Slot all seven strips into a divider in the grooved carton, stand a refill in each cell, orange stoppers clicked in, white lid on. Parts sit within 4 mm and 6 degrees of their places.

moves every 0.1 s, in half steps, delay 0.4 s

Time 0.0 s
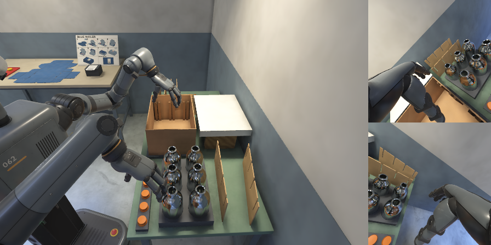C537 R473621338500600500596500472096t517487622i529606624m506607625r482607621e411588264 L479620449500600499404500528096t517513622i529394623m506393625r482393621e402637481

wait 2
Rr501490501
Rr504458495
Rr505437468
Rr503450449
Rr501479455
Rr500497478
Rr500500492
hold
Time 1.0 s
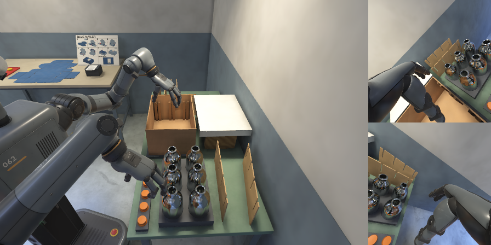C537 R473621338500600500596500472096t517487622i529606624m506607625r486561613e411588264 L479620449500600499404500528096t517513622i529394623m506393625r482393621e402637481

hold
Lr501511502
Lr504542495
Lr505563468
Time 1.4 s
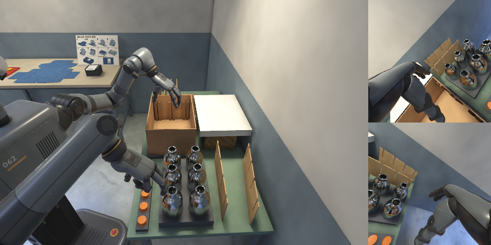C537 R473621338500600500596500472096t517487622i529606624m506607625r487540568e411588264 L479620449500600499404500528096t517513622i529394623m506393625r482393621e402637481

Lr503550450
Lr501522458
hold
Lr500501493
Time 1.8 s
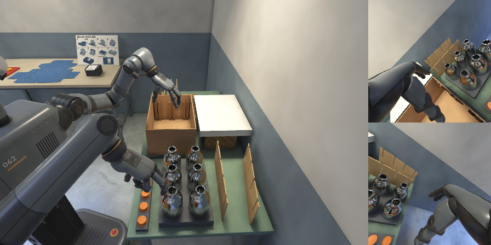C537 R473621338500600500596500472096t517487622i529606624m506607625r487540566e411588264 L479620449500600499404500528096t517513622i529394623m506393625r484411622e402637481

Lr500500495
R500498500 L500498500r500499496
R500492500e500492500 L500492500e500492500
R500482500e500482500 L500482500e500482500
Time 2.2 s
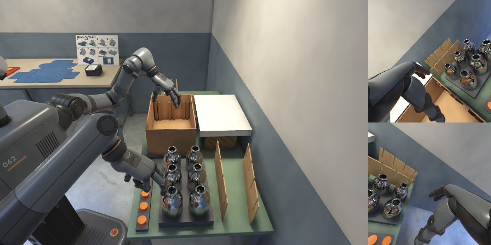C537 R473621338500600500596500472096t517487622i529606624m506607625r487540566e411588264 L479620449500600499404500528096t517513622i529394623m506393625r487460572e402637481

R500474500e500474500 L500474500e500474500
R498468501e500468500 L497468499e500468500
R498460501e500462500 L497460499e500462500
R499454498e500458500 L500452500e503456501
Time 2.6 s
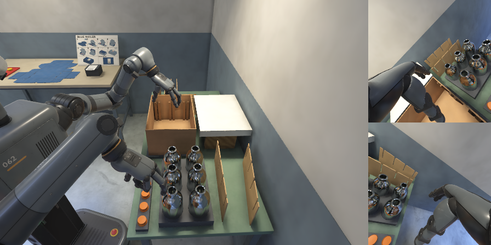C537 R473620338500600500596500472096t517487622i529606624m506607625r487540566e411587265 L479619449499600499404500528096t517513622i529394623m506393625r487460567e402637481

R499450498e500454500 L500448500e504452501
R500452500e500454500 L500452500e503454501
R500456500e500458500 L500458500e500458500
R500458500e500460500 L500458500e500458500
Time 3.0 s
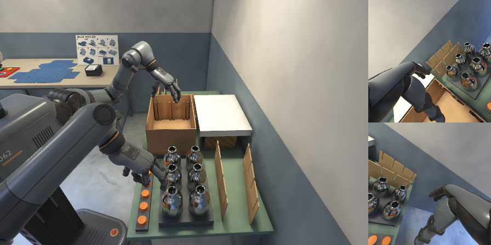C537 R473613338500600500596500472096t517487622i529606624m506607625r487540566e411580265 L479612449500600499404500528096t517513622i529394623m506393625r487460567e402630481

R500458500e500458500 L500456500e500458500
R500458500e500456500 L500456500e500458500
R500460500e500458500 L500460500e498460501
R499458498e500460500 L500460500e500460500
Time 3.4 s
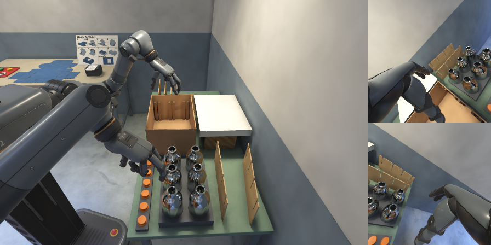C537 R473603338500600500596500472096t517487622i529606624m506607625r487540566e411570265 L479601449500600499404500528096t517513622i529394623m506393625r487460567e402620481

R499460498e500460500 L500460500e500460500
R500462500e500460500 L499462498e498460501
R500462500e500460500 L499462498e498462501
R500462500e500462500 L500460500e500462500
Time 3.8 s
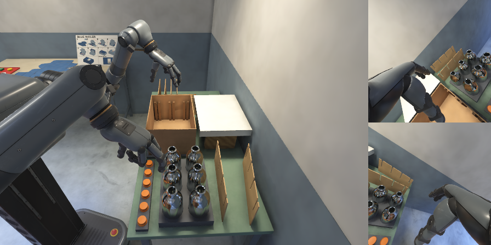C537 R473594338500600500596500472096t517487622i529606624m506607625r487540566e411561265 L479592449500600499404500528096t517513622i529394623m506393625r487460567e402611481

R500462500e500462500 L500462500e500462500
R500462500e500462500 L500462500e500464500
R500462500e500462500 L500462500e500464500
R500462500e500462500 L500462500e500462500
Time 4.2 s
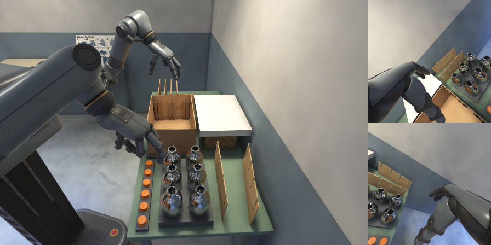C537 R473585338500600500596500472096t517487622i529606624m506607625r487540566e411552265 L479583448500600499404500528096t517513622i529394623m506393625r487460567e402602481

R500462500e500464500 L498462501e497462499
R498456501e500458500 L498456501e500458500
R498458501e500458500 L500458500e500460500
R499460498e500460500 L500460500e500460500
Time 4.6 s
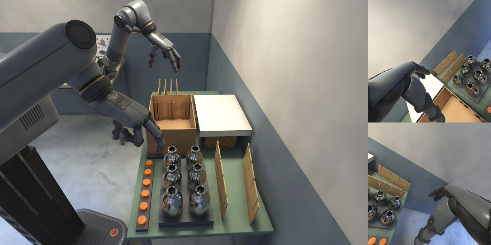C537 R473577338500600500596500472096t517487622i529606624m506607625r487540566e411544265 L479575449500600499404500528096t517513622i529394623m506393625r487460567e402594481

R499462498e500462500 L500462500e500462500
R500460500e500460500 L499460498e500460500
R500460500e500460500 L499460498e500460500
R500460500e500460500 L500460500e500460500
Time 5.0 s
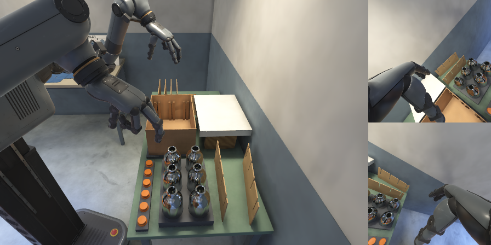C537 R473568338500600500596500472096t517487622i529606624m506607625r487540566e411535265 L479566449500600499404500528096t517513622i529394623m506393625r487460567e402585481

R500460500e500460500 L500460500e500460500
R500460500e500460500 L500460500e500460500
R500460500e500460500 L500460500e500460500
R500466500e500462500 L500466500e497464499
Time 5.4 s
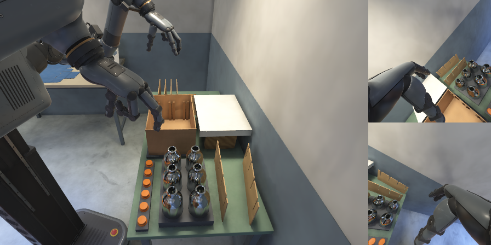C537 R473559338500600500596500472096t517487622i529606624m506607625r487540566e411527265 L479558448500600499404500528096t517513622i529394623m506393625r487460567e402576481

R500472500e499466498 L498472501e493468498
R498480501e499476498 L498480501e493478498
R498490501e499488498 L500488500e497488499
hold
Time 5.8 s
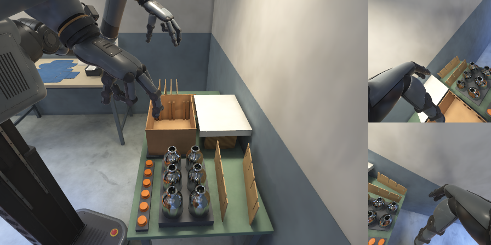C537 R473550338500600500596500472096t517487622i529606624m506607625r487540566e411518265 L479549449500600499404500528096t517513622i529394623m506393625r487460567e402567481

hold
hold
hold
hold
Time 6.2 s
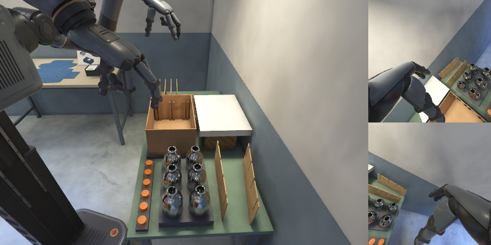C537 R472546338500600500596500472096t517487622i529606623m506607625r487540566e411513264 L479545449500600499404500528096t517513622i529394623m506393625r487460567e401562481

hold
R498500505504500501500
R495506515514502504500 L499500498
R490510527525504506500
R484512539537506508500e497522491
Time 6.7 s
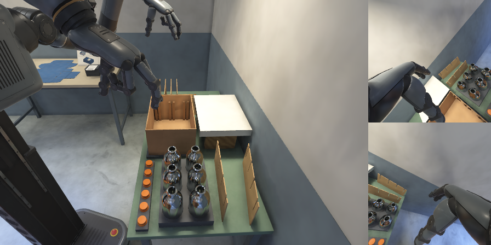C537 R473546338500600500596500472096t517487622i529606624m506607625r487540566e411513264 L479545449500600499404500528096t517513622i529394623m506393625r487460567e401562481

R479510550549508513500e493528486
R474506558561512517500e490536482
R470494566571518522500e486542477
R467480569580524529500e483548476
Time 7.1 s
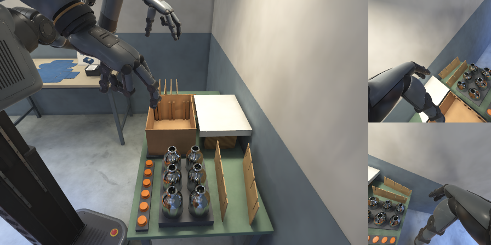C537 R471548343497599513595506471096t517487622i529606623m506607625r487540566e411515264 L479545449500600499404500528096t517513622i529394623m506393625r487460567e401562481

R468462564590528538500e479556476
R471442557598534550500e474566473
R480422539603540559500e471566478
R495406517609544570500e464570477
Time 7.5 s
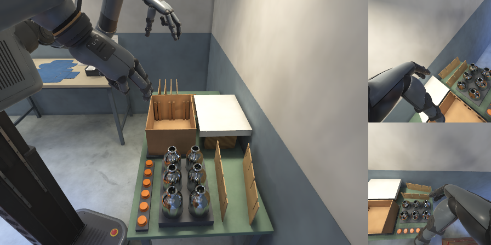C537 R465547358489581557590533470096t517487622i529606623m506607625r487540566e410522261 L479545449500600499404500528096t517513622i529394623m506393625r487460567e402563481

R512394487615546580500e455572475
R532394453619546592500e450572477
R551404416622544599500e441574478
R566426381626542606500e437572484
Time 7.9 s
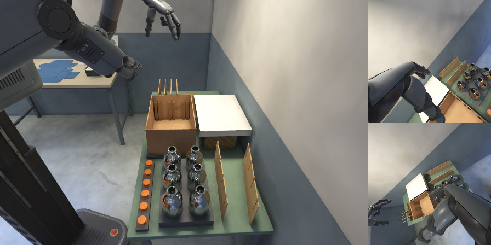C537 R460531371492517598561579492096t517487622i529606623m506607625r487540566e405535256 L479545449500600499404500528096t517513622i529394623m506393625r487460567e401563481

R577456352630540609500e431568486
R581494327634538610500e426566490
R576534312635536607500
R565574304638536604500
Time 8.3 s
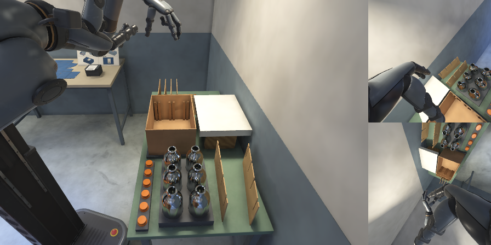C537 R470507358541445573507582557096t517487622i529606623m506607625r487540566e395549251 L479545449500600499404500528096t517513622i529394623m506393625r487460567e402563481

R544608304634542593500
R522634308624550582500
R496650319612556573500e419536505
R470656337597560565500
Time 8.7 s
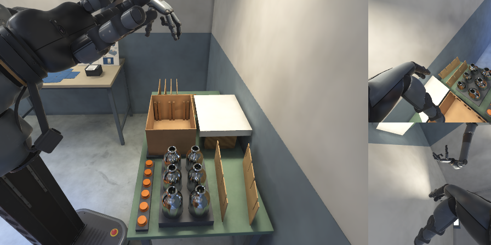C537 R488509317595468501496492600096t517487622i529606623m506607625r487540566e379561248 L479545448500600499404500528096t517513622i529394623m506393625r487460567e401562481

R446658353584562559500
R426656373575562556500e426512507
R410648396567560553500e432504507
R401632418557556548500e437500507
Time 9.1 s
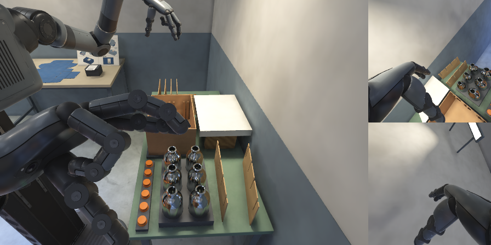C537 R491541277586541470551431552096t517487622i529606623m506607625r487540566e362569248 L479545448500600499404500528096t517513622i529394623m506393625r487460567e402563481

R396618435548552545500e443498507
R397600449536548542500e451496506
R404582462528542539500e460494506
R414566471524536532500e465492504
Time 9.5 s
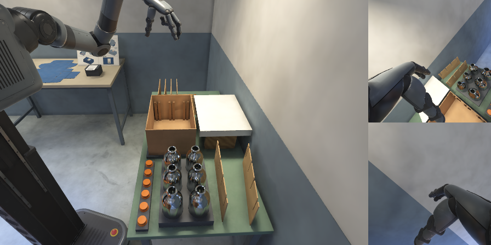C537 R473575252547585477585449486096t517487622i529606623m506607625r487540566e346572250 L479545448500600499404500528096t517513622i529394623m506393625r487460567e402562481

R425552480518528528500
R440536485512522523500
R456524490508516516500
R475514496505508509500
